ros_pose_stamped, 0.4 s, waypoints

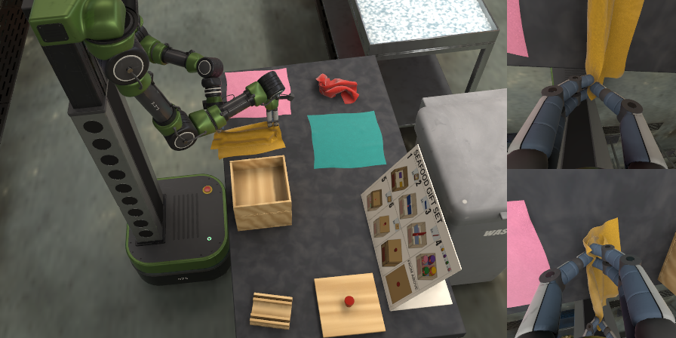R 478 -4 75, 0 -15 -99, 1 -99 15, 0, tips 0 -7 145, 12 5 147, -12 6 147. L 276 -6 76, 0 -14 -99, 1 -99 14, 0, tips 0 7 146, 12 -5 147, -12 -6 148. Base. Camera 404 -1271 1566, -1 58 -81, 99 -8 -7
right_pose: {position: {x: 0.4778, y: -0.0043, z: 0.0751}, orientation: {x: 0.997, y: 0.005, z: 0.000, w: 0.073}}
right_gripper: {position: 0.0000}
right_thumb: {thumb_x: 0.0000, thumb_y: -0.0066, thumb_z: 0.1452}
right_index: {index_x: 0.0115, index_y: 0.0053, index_z: 0.1472}
right_middle: {middle_x: -0.0115, middle_y: 0.0061, middle_z: 0.1475}
left_pose: {position: {x: 0.2759, y: -0.0064, z: 0.0757}, orientation: {x: 0.998, y: 0.003, z: -0.001, w: 0.069}}
left_gripper: {position: 0.0000}
left_thumb: {thumb_x: 0.0000, thumb_y: 0.0068, thumb_z: 0.1462}
left_index: {index_x: 0.0115, index_y: -0.0050, index_z: 0.1469}
left_middle: {middle_x: -0.0115, middle_y: -0.0060, middle_z: 0.1481}
base: {forward: 0.0000, left: 0.0000, turn_left: 0.000}

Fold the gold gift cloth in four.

right_pose: {position: {x: 0.4827, y: 0.0281, z: 0.0445}, orientation: {x: 0.994, y: 0.004, z: 0.004, w: 0.109}}
right_gripper: {position: 0.0004}
right_thumb: {thumb_x: 0.0000, thumb_y: 0.0028, thumb_z: 0.1410}
right_index: {index_x: 0.0115, index_y: -0.0022, index_z: 0.1438}
right_middle: {middle_x: -0.0115, middle_y: -0.0029, middle_z: 0.1437}
left_pose: {position: {x: 0.2812, y: 0.0263, z: 0.0440}, orientation: {x: 0.994, y: 0.003, z: 0.000, w: 0.107}}
left_thumb: {thumb_x: 0.0000, thumb_y: -0.0041, thumb_z: 0.1413}
left_index: {index_x: 0.0115, index_y: 0.0027, index_z: 0.1433}
left_middle: {middle_x: -0.0115, middle_y: 0.0049, middle_z: 0.1438}
base: {forward: 0.0002, left: 0.0000, turn_left: 0.000}
